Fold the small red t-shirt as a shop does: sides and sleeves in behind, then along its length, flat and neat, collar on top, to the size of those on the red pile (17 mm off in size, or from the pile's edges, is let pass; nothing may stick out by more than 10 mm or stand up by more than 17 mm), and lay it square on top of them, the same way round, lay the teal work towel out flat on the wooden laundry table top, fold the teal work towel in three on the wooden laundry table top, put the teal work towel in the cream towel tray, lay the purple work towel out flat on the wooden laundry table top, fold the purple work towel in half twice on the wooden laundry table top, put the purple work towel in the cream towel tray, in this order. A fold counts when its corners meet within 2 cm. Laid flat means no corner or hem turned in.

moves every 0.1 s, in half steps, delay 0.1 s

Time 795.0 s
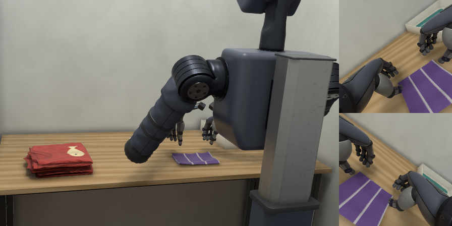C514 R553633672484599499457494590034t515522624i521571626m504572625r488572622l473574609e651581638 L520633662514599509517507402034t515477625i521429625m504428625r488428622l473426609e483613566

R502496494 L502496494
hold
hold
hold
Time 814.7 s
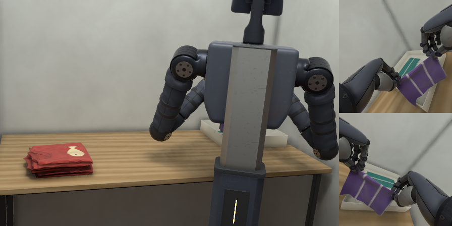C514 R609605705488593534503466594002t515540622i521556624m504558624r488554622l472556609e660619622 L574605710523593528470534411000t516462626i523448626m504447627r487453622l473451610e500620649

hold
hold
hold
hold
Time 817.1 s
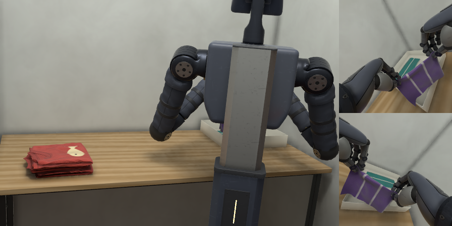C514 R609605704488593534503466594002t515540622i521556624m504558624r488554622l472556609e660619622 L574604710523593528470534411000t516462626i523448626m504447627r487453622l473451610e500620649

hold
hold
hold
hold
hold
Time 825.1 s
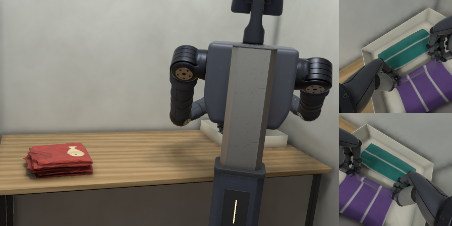C514 R621643745490593464469531590001t515541623i521557624m504558624r488553622l472555609e651590664 L587643734528593476527469409000t515462625i523448626m504447627r487453622l473451610e520608671

R498506508495502496500 L498506508494500498500
R498508508494500498500 L498506508492498498500
R498508508492500498500 L498506506493498496500
R498506506495500496500 L496506505494500498500
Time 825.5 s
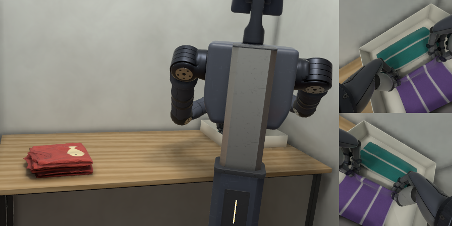C514 R621645746491591460470536588001t515541623i521557624m504558624r488553622l472555609e647586668 L587645735530591472527463411000t515462625i523448626m504447627r487453622l473451610e521607672

R497504503497500497500 L497504503
L499502502498500499500
hold
hold
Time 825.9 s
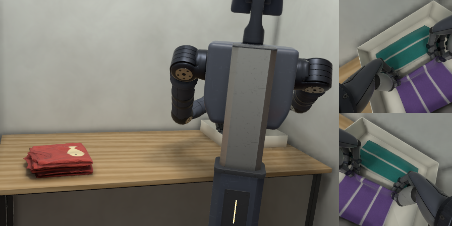C514 R620645747492590457471539587001t515541623i521557624m504558624r488553622l472555609e645585669 L586645736531590470527461412000t515462625i523448626m504447627r487453622l473451610e521607672

hold
R500498500 L500498500502500501500
R501494498502500501500 L501494498
R501490496506498502500 L501490496504502501500
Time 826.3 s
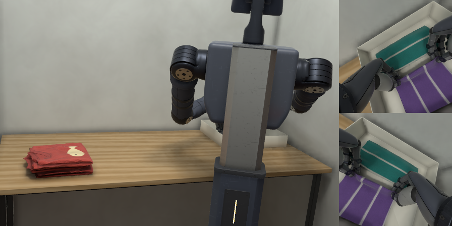C514 R620645747492591458471538588001t515541623i521557624m504558624r488553622l472555609e645585668 L586645736531590470527462411000t515462625i523448626m504447627r487453622l473451610e521607672

R502488494507498504500 L501486496508502502500
R502482494509498505500 L502482494510502503500
R502476494511498505500 L502478492512502503500
R502470492515498504500 L503472490515502506500
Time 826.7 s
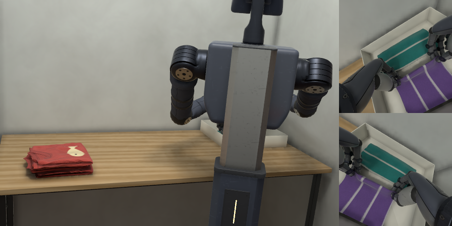C514 R621642746491593463469532589001t515541623i521557624m504558624r488553622l472555609e649588666 L587642735529592475526467409000t515462625i523448626m504447627r487453622l473451610e520608672

R503468490517498505500 L502466492517504507500
R503464490517496507500 L503464490519504507500
R503462490519494507500m500499500 L503462490519504507500
R503462490519494505500 L502464492519506507500
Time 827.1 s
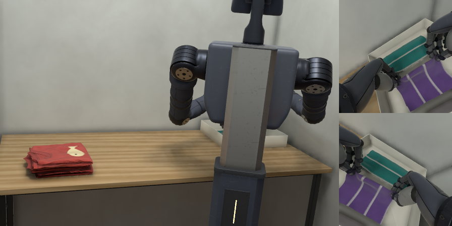C514 R621634745488597477465517592001t515541623i521557624m504557624r488553622l472555609e658594658 L587634734523597488525483405000t515462625i523448626m504447627r487453622l473451610e518608672

R502464492519494505500i500498500 L502462494519506507500
R500464494519494505500 L502464494519506507500
R501464496519496507500 L501464496519506505500
R498464501519496507500 L498464499519504507500e489490509
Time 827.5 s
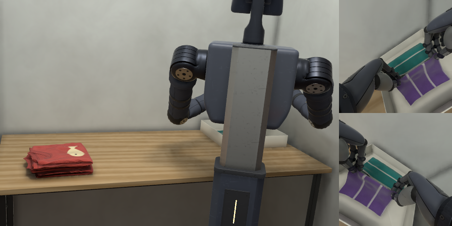C514 R621626744484598491461502592001t515541623i521556625m504557624r488553622l472555609e663597653 L587626733518598502521498402000t515462625i523448626m504446627r487453622l473451610e517607672

R496464505519496505500 L497464503519502507500e491486512
R495466509519496505500 L497466510519504507500
R497470512519498505500 L496470514519504507500
R494478515519498505500 L494478515519502507500
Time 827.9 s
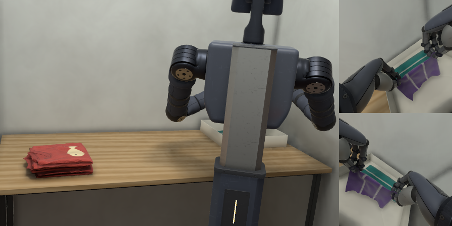C514 R620619746481598505459487590001t515541623i521556625m504557624r488553622l472555609e665598651 L586619735513598516518513403000t515462625i523448626m504446627r487453622l473451610e515605675

R492486521519498507500 L493484519517502505500
R490490528517500507500 L490488528517500505500
R489492534515500504500 L489492534517500505500
R487492540515500504500 L487494540517500505500
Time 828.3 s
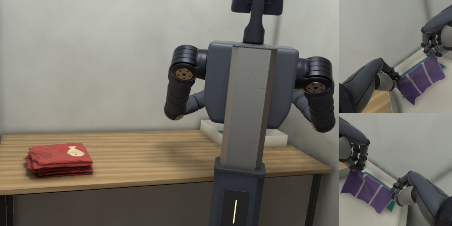C514 R618616752477596518459474587001t515541623i521556625m504557624r488553622l472555609e663599651 L584616742509596528517527405000t515462625i523448626m504446627r487453622l473451610e513603676

R487494542517500507500 L487494542515500504500
R487496540517500507500 L487496542515500504500
R487498540515500504500t500503499i500497499 L487500540514500504500
R487500540512500503500t500502499i500498499 L488502538512500503500
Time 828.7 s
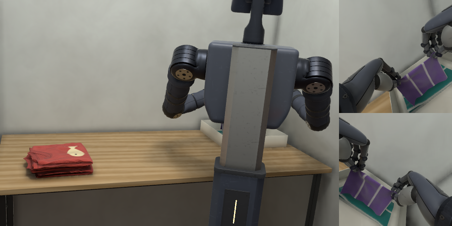C514 R615615762473592528460462583001t515541623i521556625m504557624r488553622l472555609e658598654 L581615751506592539516537409000t515462625i523448626m504446627r487453622l473451610e511602677

R488502538510502503500 L488502538512500503500e491490510
R488504538510502503500t500502500 L485502539512500503500
R488504538512502503500 L485504539510500503500
R488502536512500503500 L488504536510498503500
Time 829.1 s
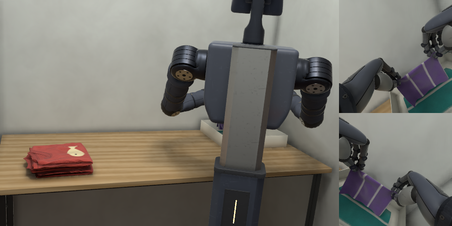C514 R612616771471589535462455581001t515541623i521556625m504557624r488553622l472555609e653596659 L578616760504589546515545412000t515462625i523448626m504446627r487453622l473451610e510600679

R489506532510500503500m500499500r500499500l500499500 L489504532510498503500
R490508528508500502500 L493508527508500502500
R494512523506502502500i499497499 L492512523506500502500
R495510517503502503500 L493510517504500501500
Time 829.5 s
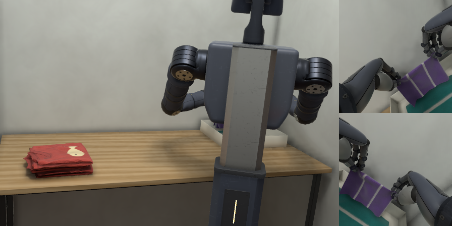C514 R610617777469586540462450578000t515541623i521556625m504556625r488552622l472554609e648594662 L576617767502586551515550414000t515462625i523448626m504446627r487453622l473451610e510600679

R494508513503500503500 L497508512504500501500
R497506510 L498506508
R498506506 L498506506
R499502502
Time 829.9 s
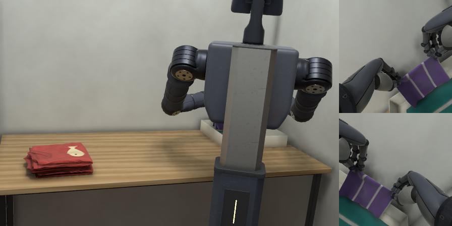C514 R610619780468585541463449577000t515541623i521556625m504556625r488552622l472554609e646593664 L576619769501585552514551415000t515462625i523448626m504447627r487453622l473451610e510600679

hold
hold
hold
hold
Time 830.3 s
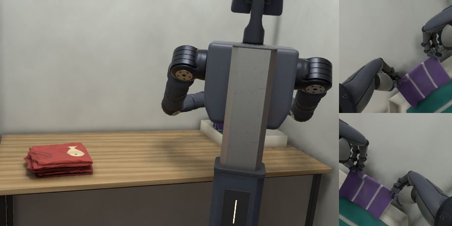C514 R610619780468585541463449577000t515541623i521556625m504556625r488552622l472554609e646593664 L576619769501585552514551415000t515462625i523448626m504447627r487453622l473451610e510600679

hold
hold
hold
hold
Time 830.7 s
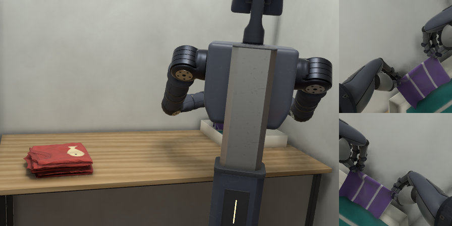C514 R610619780468585541463449577000t515541623i521556625m504556625r488552622l472554609e646593664 L576619769501585552514551415000t515462625i523448626m504447627r487453622l473451610e510600679

hold
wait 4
R501502498 L501500498
R502502494 L502502494
R503506490 L503506488
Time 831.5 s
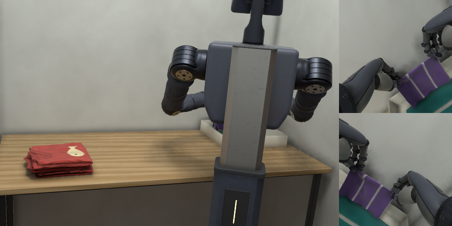C514 R610619779468585541463449577000t515541623i521556625m504556625r488552622l472554609e646593664 L576619769501585552514551415000t515462625i523448626m504447627r487453622l473451610e510600679

R504508485 L504508485
R507510481 L505508481
R508508479 L506508479
R506508477 L506508477
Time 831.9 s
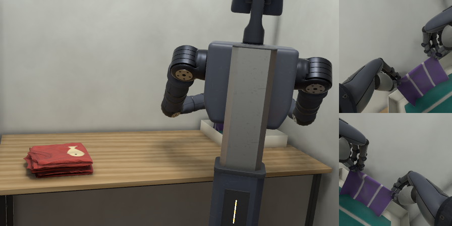C514 R611621775468585542463449577000t515541623i521556625m504556625r488552622l472554609e648597660 L577621765501585552514551415000t515462625i523448626m504447627r487453622l473451610e510602677

R506506477 L508508477e495504495
R509506475 L508508477
R506506477 L506506477
R508506477 L509506475
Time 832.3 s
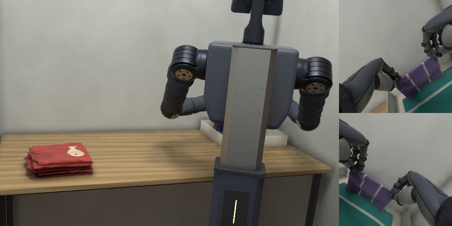C514 R612623770468585542463449577000t515541623i521556625m504556625r488552622l472554609e652601655 L578623760501585552514551415000t515462625i523448626m504447627r487453622l473451610e509603676

R508506477 L508506477
R508506477 L508506477
R506508477 L506508477
R506508477 L506508477
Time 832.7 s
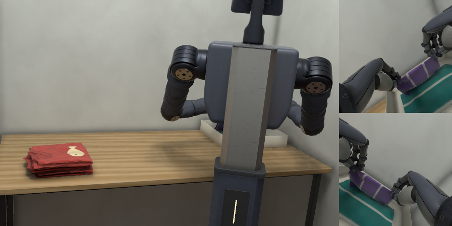C514 R614624766468585542463449578000t515541623i521556625m504556625r488552622l472554609e654603652 L580624755501585552514551415000t515462625i523448626m504447627r487453622l473451610e510605674

R506508477498500499500 L506506477498500499500
R508506479 L508506479
R505504483498500499500 L505506483
R503504488 L503504488
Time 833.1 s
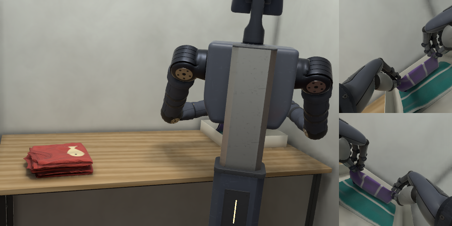C514 R615626761469586541463449578000t515541623i521556625m504556625r488552622l472554609e657607647 L581626750502586551514551415000t515462625i523448626m504447627r487453622l473451610e510607672

R502502492 L502502492
hold
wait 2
R501500498 L501500498498500499500
R502502494 L502502494
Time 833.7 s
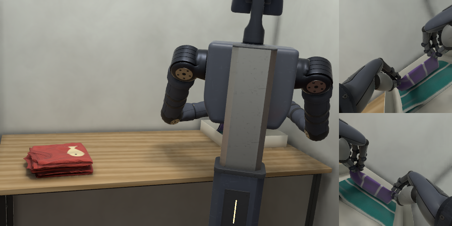C514 R616626760469586540463450578000t515541623i521556625m504556625r488552622l472554609e657607646 L582626749502586551514551415000t515462625i523448626m504447627r487453622l473451610e510607671

R505506489499500498500 L503506488
R506508485 L506508485
R505510483498500499500 L507510481498500499500
R505510481 L506512479
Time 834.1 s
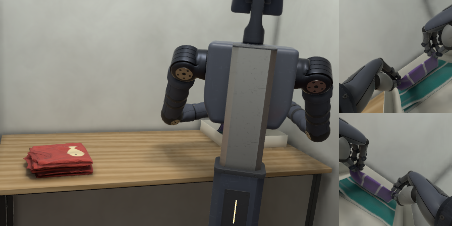C514 R617628757470587540463451579000t515541623i521556625m504556625r488552622l472554609e659608643 L583627747502586550515550414000t515462625i523448626m504447627r487453622l473451610e511609670

R506512479498498499500 L505512481498500499500e497504495
R506512479 L505512481
R505514481498500499500 L505512481498500499500
R507514483 L507514481
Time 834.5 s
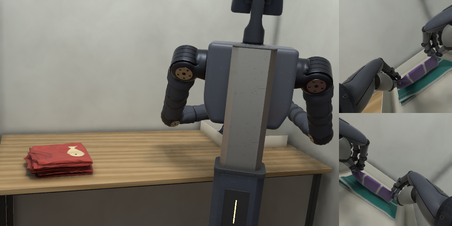C514 R618630753470587539462452579000t515541623i521556625m504556625r488552622l472554609e661610639 L584630742502587549515548414000t515462625i523448626m504447627r487453622l473451610e511610669

R507514483498500499500 L507516481498500499500
R507516481 L505516481496500499500
R505514483496500499500 L505514483
R505514483496500499500 L504516485496500499500
